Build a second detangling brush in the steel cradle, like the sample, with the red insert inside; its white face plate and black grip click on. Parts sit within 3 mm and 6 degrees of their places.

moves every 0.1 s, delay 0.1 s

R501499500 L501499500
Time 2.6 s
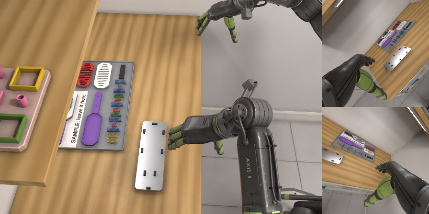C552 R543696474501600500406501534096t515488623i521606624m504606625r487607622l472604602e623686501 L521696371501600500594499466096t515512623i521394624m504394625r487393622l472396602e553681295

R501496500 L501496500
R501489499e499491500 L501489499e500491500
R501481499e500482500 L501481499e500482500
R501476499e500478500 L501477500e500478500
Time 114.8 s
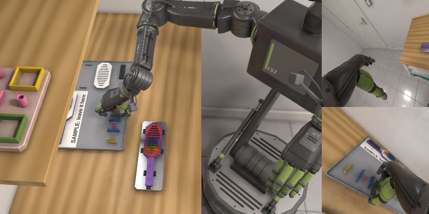C552 R456766444500600500400500504030t516515607i516578607m506543574r490540566l479539559e494705519 L570684347501600500570499572096t515512623i521394624m504394625r487393622l472396602e653670345

R501505500
hold
hold
hold
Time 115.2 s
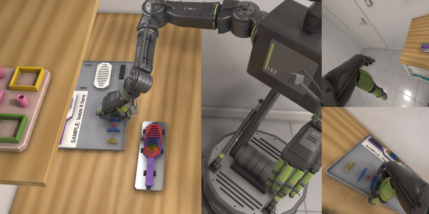C552 R456769444500600500400500504030t516515607i516578607m506543574r490540566l479539559e494706518 L570684347501600500570499572096t515512623i521394624m504394625r487393622l472396602e653670345

Rt500505499i500495500
hold
Ri500495500
Rt501503500i501495500
Rt501500500i500499500r500500499
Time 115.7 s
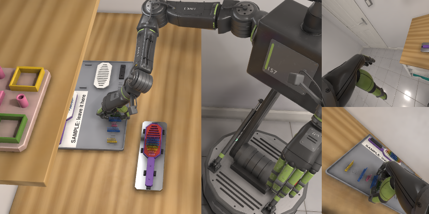C552 R456769444500600500400500504024t516520606i516574607m506543574r490540566l479539559e494706518 L570684347501600500570499572096t515512623i521394624m504394625r487393622l472396602e653670345

R501499501m500500498r500500498l500500498
Rm500500497r500500497
Rt499502499i500498499l500500498
Rt499502500m500500497r500501498l500501498
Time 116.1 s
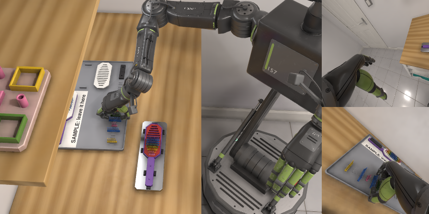C552 R456769444500600500400500504024t517519606i516574608m506543572r490540564l479539558e494706518 L570684347501600500570499572096t515512623i521394624m504394625r487393622l472396602e653670345

hold
hold
R501489500r500500499
R502478499
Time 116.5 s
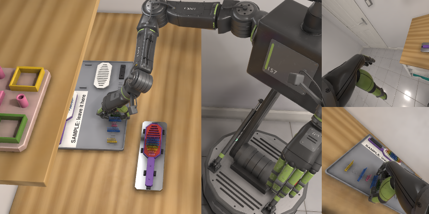C552 R456768444500600500400500504024t516520607i516573607m506543569r490541562l478540556e494706518 L570684347501600500570499572096t515512623i521394624m504394625r487393622l472396602e653670345

R508467496
R517463491e498488495
R533473480e495491485
R546489471500501500500e493499472
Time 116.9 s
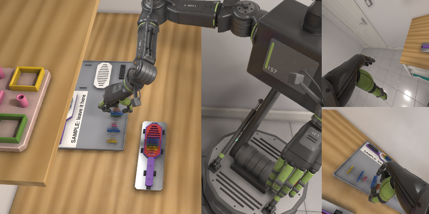C552 R461754441500600500400500504024t516520607i516573607m506543569r490541562l478540556e493702518 L570684348501600500570499572096t515512623i521394624m504394625r487393622l472396602e653669345

R552498468e493505463
R551499468e494504460
R546502472e496504461
R537503478
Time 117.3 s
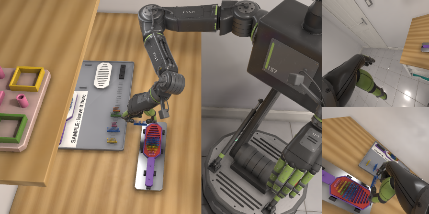C552 R483754427500600500400500505024t516520607i516573607m506543569r490541562l478540556e491702504 L570685347501600501570499572096t515512623i521394624m504394625r487393622l472396602e653669345

R522506487
R510510495
R503507499
hold
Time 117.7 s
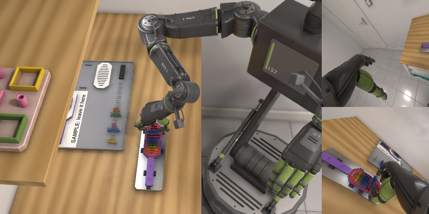C552 R492757422500600500400500505024t516520607i516573607m506543569r490541562l478540556e491705494 L570684347501600501570499572096t515512623i521394624m504394625r487393622l472396602e653670345

hold
hold
hold
hold
R500499501
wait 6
R501506501500501500500
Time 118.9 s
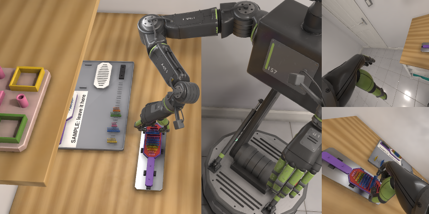C552 R492757422500600500400500505024t516520607i516573607m506543569r490541562l478540556e491705494 L570684347501600501570499572096t515512623i521394624m504394625r487393622l472396602e653670345

R501511501500502501500
R500512500
R500510500500501500500
R501508501
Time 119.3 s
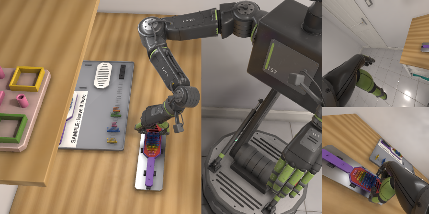C552 R491762422499600500400499507024t516520607i516573607m506543569r490541562l478540556e491707493 L570684347501600501570499572096t515512623i521394624m504394625r487393622l472396602e653670345

R501505501
R500502501
hold
hold
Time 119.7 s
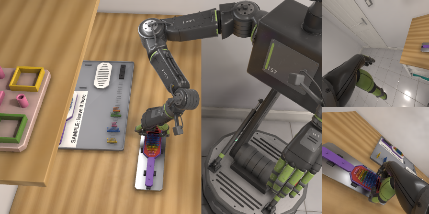C552 R492764422500600500400500507024t516520607i516573607m506543569r490541562l478540556e491709493 L570684347501600501570499572096t515512623i521394624m504394625r487393622l472396602e653670345

hold
Ri500499500
Rt500501500i500499500
Rt499498500i500502500
Rt499496501i500504500
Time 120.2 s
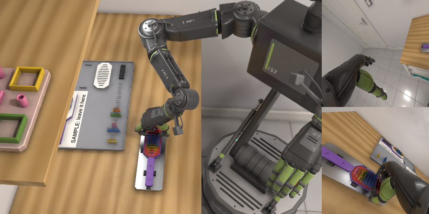C552 R492764422500600500400500507024t516520607i516574607m506543569r490541562l478540556e491709493 L570684347501600501570499572096t515512623i521394624m504394625r487393622l472396602e653670345

hold
Rm500500501r500500501l500500501
Rt501499500m500500503r500500502l500500502
Rm500500504l501499503
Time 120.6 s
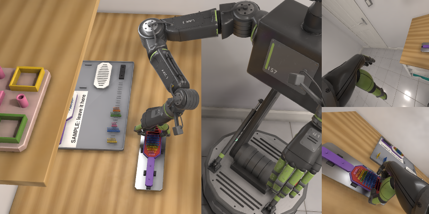C552 R492764422500600500400500507029t515516608i516577607m506543570r490541562l478540556e491709493 L570684347501600501570499572096t515512623i521394624m504394625r487393622l472396602e653670345

Rt501500499r500500502
Rr500500502l500500501
R501494501l500500501
R501486501m500500501r500500502
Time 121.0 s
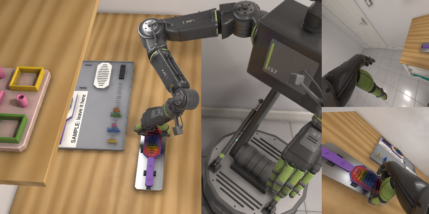C552 R491764422500600500400500507030t516516607i516577607m506543573r490541564l479539559e491709493 L570684347501600501570499572096t515512623i521394624m504394625r487393622l472396602e653670345

R494480502
R481479506
R466485511500499500500e499488520
R454492515e500489525
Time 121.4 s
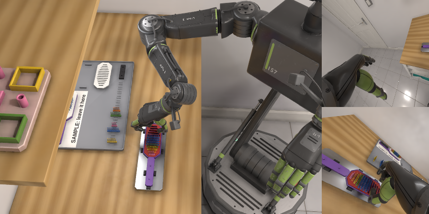C552 R488757423500600500400500507029t516516607i516577607m506543574r490541566l479539559e491706496 L570684347501600501570499572096t515512623i521394624m504394625r487393622l472396602e653670345

R448497517500499500500e501493524
R448499517
R456504515
R467512511499499501500
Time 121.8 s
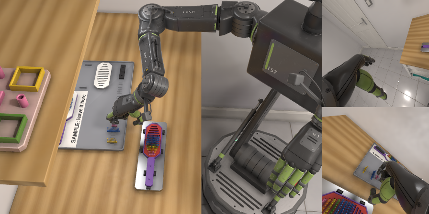C552 R466756430500600501400500506029t516516607i516577607m506543574r490541566l479539560e491702506 L570684347501600501570499572096t515512623i521394624m504394625r487393622l472396602e653670345

R480516506
R492514503
R499510501
hold
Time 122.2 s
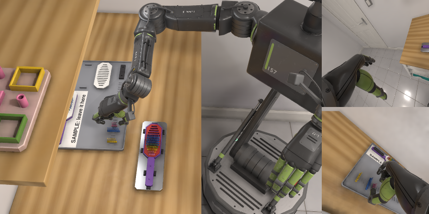C552 R455762433500600500400500505029t516516607i516577607m506543574r490541566l479539560e491704508 L570684347501600500570499572096t515512623i521394624m504394625r487393622l472396602e653670345

hold
hold
hold
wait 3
R501505500
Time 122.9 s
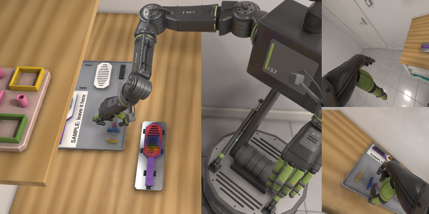C552 R455763432500600500400500505029t516516607i516577607m506543574r490541566l479539560e492705508 L570684347501600500570499572096t515512623i521394624m504394625r487393622l472396602e653670345

R502512500500499500500
R502513501
R501509501
R500505501
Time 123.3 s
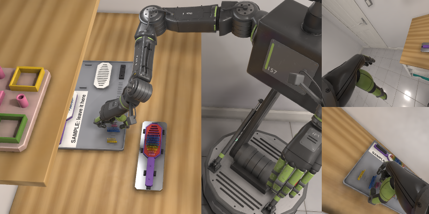C552 R456767432500600500400500504029t516516607i516577607m506543574r490541566l479539560e492707508 L570684347501600500570499572096t515512623i521394624m504394625r487393622l472396602e653670345

hold
R501499500500500500500
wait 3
Rt500505499i500495500
R500498499
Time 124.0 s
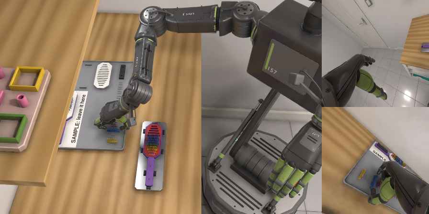C552 R456769433500600500400500504029t516516607i516577607m506543574r490541566l479539560e492707508 L570684347501600500570499572096t515512623i521394624m504394625r487393622l472396602e653670345

Ri500495500
Rt500499500i500499500
Rt501500500i500499499m500500498r500500498l500500499
Rt500501500m500500497r500500497l500500498
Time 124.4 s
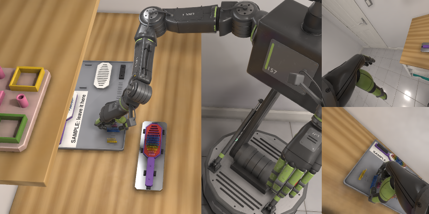C552 R455769432500600500400500504024t516519606i516573608m506543574r490541566l479539560e492707507 L570684347501600500570499572096t515512623i521394624m504394625r487393622l472396602e653670345

Rt500502500i500498500l500500497
Rm500500497r500500497
hold
hold
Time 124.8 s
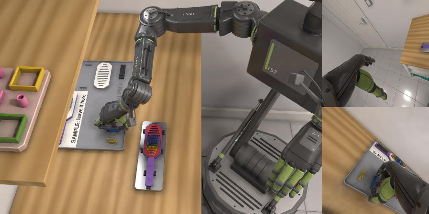C552 R455769432500600500400500504024t516520606i516573608m506543571r490541563l478539557e492707507 L570684347501600500570499572096t515512623i521394624m504394625r487393622l472396602e653670345

R501490501
R502480500e499490501
R507469499e499487502
R515464498e499487501
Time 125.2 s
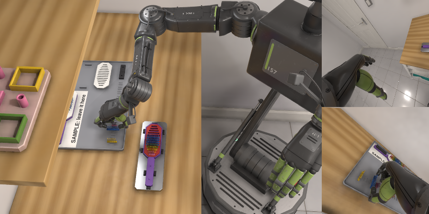C552 R456765432500600500400500504024t516520606i516573608m506543570r490541562l478539556e492705508 L570684347501600500570499572096t515512623i521394624m504394625r487393622l472396602e653670345

R532473494e499492497
R548486489e498496490
R556495487500501500500
R556499488
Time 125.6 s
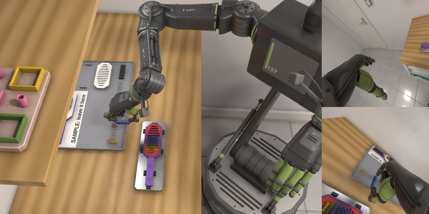C552 R469754430499600499400499504024t516520606i516573608m506543570r490541562l478539556e491701507 L570684347501600500570499572096t515512623i521394624m504394625r487393622l472396602e653670345

R548502490501501499500
R538506492
R523509495
R510510498
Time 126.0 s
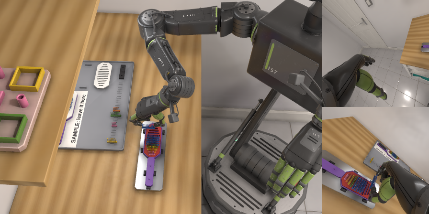C552 R489755426500600500400500505024t516520606i516573608m506543570r490541562l478539556e491704498 L570684347501600501570499572096t515512623i521394624m504394625r487393622l472396602e653670345

R503507500
hold
hold
R501499501
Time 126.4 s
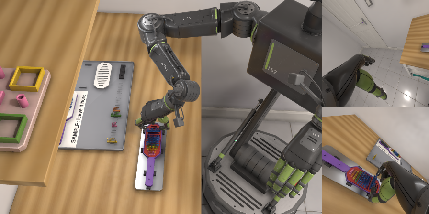C552 R492758425500600500400500505024t516520606i516573608m506543570r490541562l478539556e491706496 L570684347501600500570499572096t515512623i521394624m504394625r487393622l472396602e653670345

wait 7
R500505501499500500500
R500510501
R500512500499501501500
R500510500
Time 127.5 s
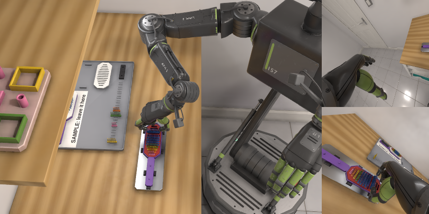C552 R492760425500600500400500505024t516520606i516573608m506543570r490541562l478539556e491707497 L570684347501600501570499572096t515512623i521394624m504394625r487393622l472396602e653670345

R501507500
R501505501
hold
hold
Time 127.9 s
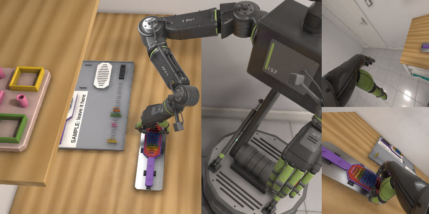C552 R492764425499600499400499506024t516520606i516573608m506543570r490541562l478539556e491709496 L570684347501600501570499572096t515512623i521394624m504394625r487393622l472396602e653670345

hold
hold
Rt500499500i500499500
Rt498498501i500502500
Rt499496502i500504500
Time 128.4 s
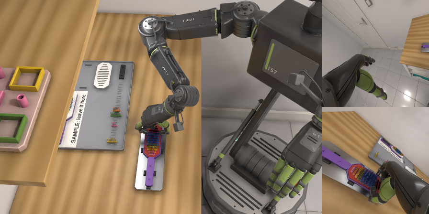C552 R492764425499600499400499506024t516519607i516573608m506543570r490541562l478539556e491709496 L570684347501600501570499572096t515512623i521394624m504394625r487393622l472396602e653670345

hold
Rt501499500i500503500m500500501r500500501l500500501
Rt501500499m500500503r500500502l500500502
Rm500500504
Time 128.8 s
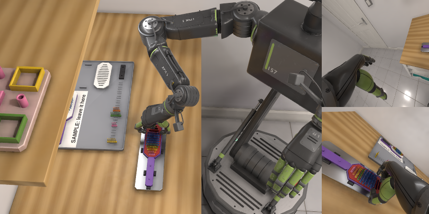C552 R492764425499600499400499506029t515516608i516577608m506543570r490541562l478539556e491709496 L570684347501600501570499572096t515512623i521394624m504394625r487393622l472396602e653670345

Rr500500502l501500502
Rr500500502
R501494500e499494499
R501485500
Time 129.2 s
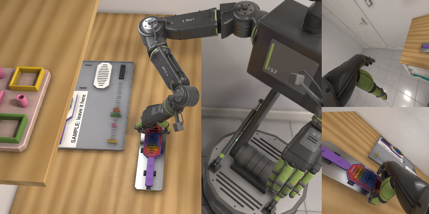C552 R492764425499600499400499506029t516516607i516578608m506543574r490541565l479539559e491709496 L570684347501600501570499572096t515512623i521394624m504394625r487393622l472396602e653670345

R493479506t500499500
R479480517
R467485526500499500500
R457493533
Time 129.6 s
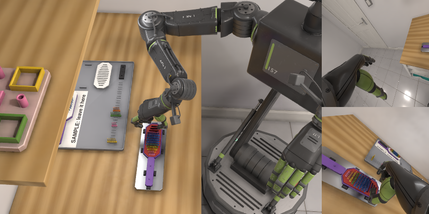C552 R487757428499600499400499506030t516515607i516578608m506543574r490541565l479539559e491705501 L570684347501600501570499572096t515512623i521394624m504394625r487393622l472396602e653670345

R452498536e508493543
R452499537501500500500e509493538
R458503532e508494528
R468511524500499500500e507501520
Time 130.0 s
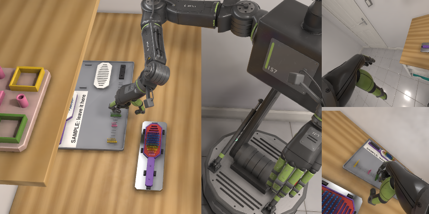C552 R467756443500600500400500505030t516515607i516578608m506543574r490541565l479539559e494701519 L570684348501600500570499572096t515512623i521394624m504394625r487393622l472396602e653670345

R480514515m500500501e504502510
R492515508e502505504
R498510502e500504499
hold
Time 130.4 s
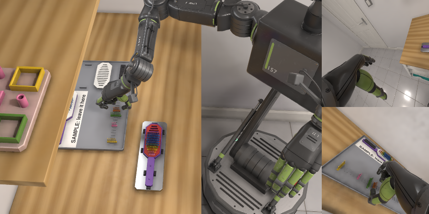C552 R456762450500600500400500504030t516515607i516578608m506543574r490541565l479539559e496702524 L570684347501600500570499572096t515512623i521394624m504394625r487393622l472396602e653670345

hold
hold
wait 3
R502499500
hold
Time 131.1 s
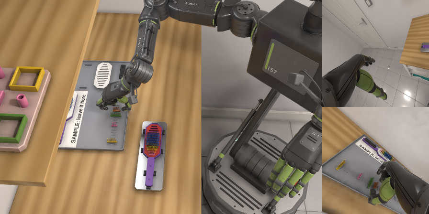C552 R456763450500600500400500504030t516515607i516578608m506543575r490541565l479539559e495702524 L570684347501600500570499572096t515512623i521394624m504394625r487393622l472396602e653670345

hold
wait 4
R500505500t500501500
R500511501t500502500i500498500m500500498r500500499l500500499
R501513501t500501500i499500500m500501500r500500501l500500501
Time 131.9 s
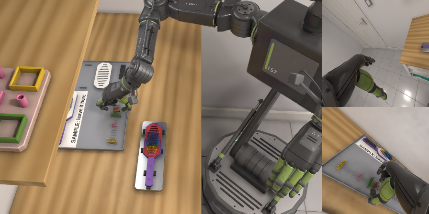C552 R456764450500600500400500504030t516515607i516578608m506543575r490541565l479539559e495703524 L570684347501600500570499572096t515512623i521394624m504394625r487393622l472396602e653670345

R501510500t500502499i500498499m500500498r500500499l500500499
R501505500t500502499m500500501r500500501l500500501
Rt500503499i500497499m500500499r500500499l500500499
Rm500500498r500500498l500500498
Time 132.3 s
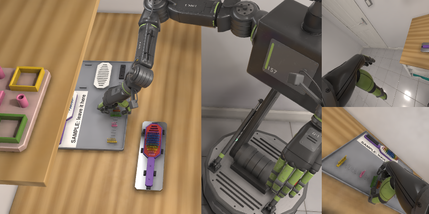C552 R456769450500600500400500504027t516518607i516576607m506543573r490541565l479539559e495704524 L570684347501600500570499572096t515512623i521394624m504394625r487393622l472396602e653670345

Rt501500500i500500501m500500501r500500501l500500501
Rt501504500i501496501l500500501
hold
Ri500495500
Ri500495500
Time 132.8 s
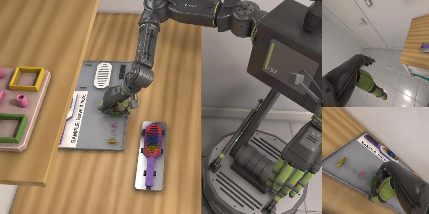C552 R456769450500600500400500504021t517522606i517572608m506543574r490541566l478539559e495704524 L570684347501600500570499572096t515512623i521394624m504394625r487393622l472396602e653670345

Rt500498500i500498499m500500499r500500499
Rt499499500m500500497r500500498l501500498
Rt500502499i501498499r500500497
Ri500498500m500500497r500500497l500500498
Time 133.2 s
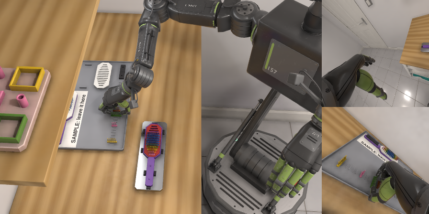C552 R456769450500600500400500504021t517521606i517569607m506543573r490541565l479539559e495704524 L570684347501600500570499572096t515512623i521394624m504394625r487393622l472396602e653670345

Rm500500498l500501498
Rt500501500m500500498
Rr499501499
R501497500
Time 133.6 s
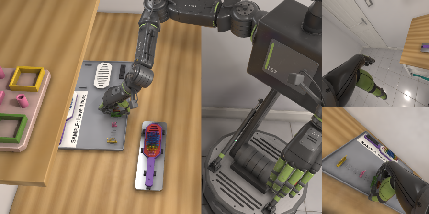C552 R456769450500600500400500504019t517523606i517570608m506543570r491541562l479540556e495704524 L570684347501600500570499572096t515512623i521394624m504394625r487393622l472396602e653670345

R501489500
R502479499
R508468496
R517462490
